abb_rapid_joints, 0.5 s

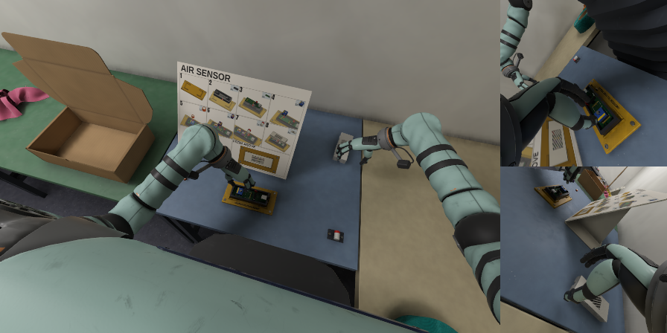R joints 42 29 -31 53 105 -85 -52, 520 -193 77, 0 0 -100, 12 99 0, 59, tips 13 4 105, 20 76 106, 5 76 105. L joints 8 21 -18 104 90 -107 -31, 329 131 73, 0 0 -100, 5 100 0, 27, tips 13 -19 104, 20 -59 105, 5 -59 105. Torso joints 416. Base. Head 16 59. Camera 61 18 682, 49 14 -86, 28 -96 0
T_ROB_R: MoveAbsJ [42.1,28.8,-30.7,53.3,105.1,-84.5,-52.1], vmax, fine, tool0;
T_ROB_R: g_MoveTo 59.3;
T_ROB_R: Set_thumb [12.7,3.6,105.0];
T_ROB_R: Set_index [19.8,75.5,105.6];
T_ROB_R: Set_middle [5.3,75.6,105.3];
T_ROB_L: MoveAbsJ [7.7,20.7,-18.1,104.4,90.5,-106.6,-30.6], vmax, fine, tool0;
T_ROB_L: g_MoveTo 27.4;
T_ROB_L: Set_thumb [12.7,-19.2,104.5];
T_ROB_L: Set_index [19.6,-59.1,104.9];
T_ROB_L: Set_middle [5.3,-59.3,105.2];
Set_torso [415.5];
Set_base [0.0,0.0,0.0];
Set_head [16.0,59.2];

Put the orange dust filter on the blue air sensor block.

T_ROB_R: MoveAbsJ [42.0,28.8,-30.7,53.4,105.1,-84.5,-52.1], vmax, fine, tool0;
T_ROB_R: Set_thumb [12.9,3.3,105.0];
T_ROB_R: Set_index [19.8,75.7,105.6];
T_ROB_R: Set_middle [5.2,75.8,105.3];
T_ROB_L: MoveAbsJ [2.1,21.4,-12.3,108.9,85.6,-102.3,-25.5], vmax, fine, tool0;
T_ROB_L: g_MoveTo 19.7;
T_ROB_L: Set_thumb [12.8,-22.7,103.5];
T_ROB_L: Set_index [19.6,-58.1,105.0];
T_ROB_L: Set_middle [5.3,-58.1,104.2];
Set_base [-0.1,0.1,0.0];
Set_head [15.9,59.2];
